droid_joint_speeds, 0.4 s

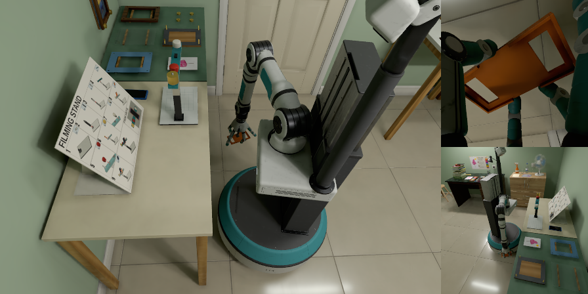R joints 67 74 99 0 8 -8, 233 -409 311, 0 0 -100, 51 -86 0, 65, tips 0 -43 146, 89 -29 145, 23 32 146, -23 32 146, -100 -33 140. Torso joints 429. Base. Camera 281 753 1647, 3 -62 -78, -99 -11 5

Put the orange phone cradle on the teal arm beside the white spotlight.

[0.00, 0.01, 0.00, 0.00, -0.01, 0.00, 0.69, 0.000, 0.000, 0.000, 0.000, 0.000, 0.000, 0.000, 0.000, 0.000, 0.000, 0.000, 0.000, 0.000, 0.000, 0.000, 0.082, 0.000, 0.000, 0.000]
